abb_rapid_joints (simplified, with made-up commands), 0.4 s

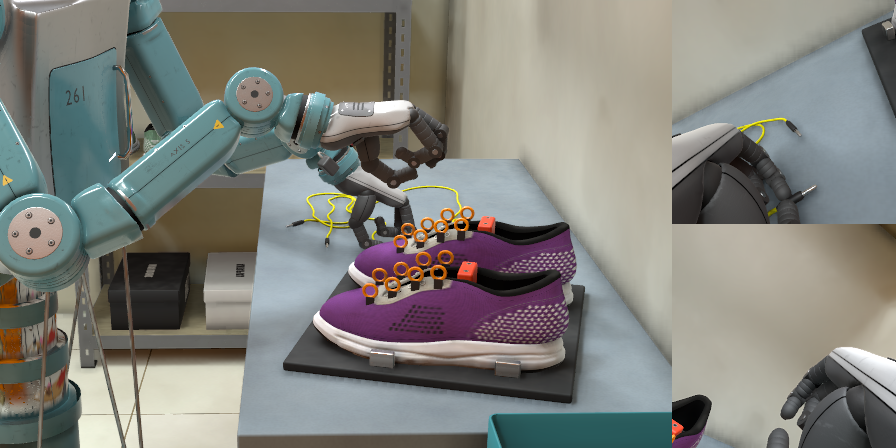R joints 42 22 -32 109 6 -57 44, 629 -113 204, 55 28 -78, 82 0 58, 4, tips 18 33 106, 18 61 108, 6 43 75. L joints 24 15 -28 106 -8 -86 66, 522 181 -5, 11 -17 -98, -83 -55 0, 0, tips 18 -37 106, 20 -53 108, 7 -44 70. Torso joints 285. Base. Camera 839 -1374 555, -23 92 -31, 97 25 1
T_ROB_R: MoveAbsJ [41.6,21.9,-31.5,109.5,5.9,-57.3,43.9], v10, fine, tool0;
T_ROB_R: g_MoveTo 4.3;
T_ROB_R: Set_thumb [17.5,32.9,106.3];
T_ROB_R: Set_index [18.0,60.9,107.5];
T_ROB_R: Set_middle [6.4,43.4,74.5];
T_ROB_L: MoveAbsJ [23.6,14.9,-27.9,105.8,-7.5,-85.7,65.8], v10, fine, tool0;
T_ROB_L: g_MoveTo 0.0;
T_ROB_L: Set_thumb [17.9,-36.5,105.8];
T_ROB_L: Set_index [19.5,-53.4,107.6];
T_ROB_L: Set_middle [6.8,-43.6,69.6];
Set_torso [285.3];
Set_base [0.0,0.0,0.0];

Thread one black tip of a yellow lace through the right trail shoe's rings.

T_ROB_R: g_MoveTo 4.2;
T_ROB_R: Set_thumb [17.5,32.3,106.3];
T_ROB_R: Set_index [17.3,61.4,107.7];
T_ROB_R: Set_middle [6.8,43.4,74.2];
T_ROB_L: MoveAbsJ [23.5,14.9,-27.9,105.7,-7.5,-85.6,65.8], v10, fine, tool0;
T_ROB_L: Set_thumb [18.6,-39.7,104.7];
T_ROB_L: Set_index [19.9,-50.7,106.6];
T_ROB_L: Set_middle [6.7,-43.6,69.2];
Set_base [0.1,0.0,0.0];
